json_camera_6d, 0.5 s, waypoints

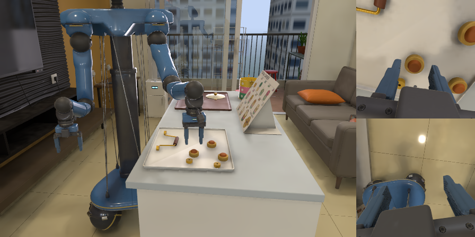R -533 150 1305, 2 96 29, -98 7 -16, 94. L 67 96 1136, 1 94 34, 100 -3 5, 51. Base. Camera 1361, -1 -94 -34
{"right": {"position": [-0.533, 0.150, 1.305], "rotation": [0.177, 0.285, -0.942, -0.984, 0.067, -0.165], "gripper": 0.094}, "left": {"position": [0.067, 0.096, 1.136], "rotation": [-0.054, -0.335, 0.941, 0.999, -0.027, 0.048], "gripper": 0.051}, "base": [0.000, 0.000, 0.000]}

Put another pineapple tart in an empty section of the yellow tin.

{"right": {"position": [-0.533, 0.148, 1.306], "rotation": [0.176, 0.284, -0.942, -0.984, 0.070, -0.163], "gripper": 0.094}, "left": {"position": [0.067, 0.093, 1.137], "rotation": [-0.054, -0.332, 0.942, 0.999, -0.026, 0.048], "gripper": 0.051}, "base": [0.015, -0.004, 0.001]}
